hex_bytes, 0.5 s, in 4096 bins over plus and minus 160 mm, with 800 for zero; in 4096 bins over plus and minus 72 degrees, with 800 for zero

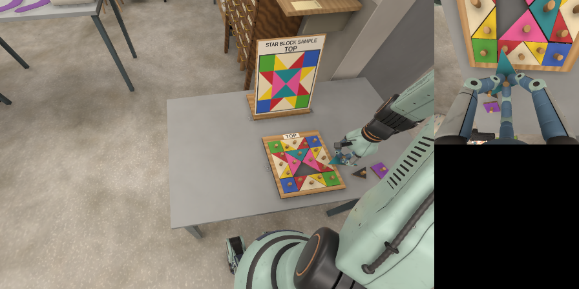R 462 638 315, 1 100 -1, 31 0 95, 7, tips 0 -12 146, 9 5 146, -11 6 146. Base. Head -8 60. Camera 722, 0 87 50, 100 0 0

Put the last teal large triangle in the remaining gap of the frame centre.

CBD5A688C7F78066B6FFF800800800800800800800800800800800800800800
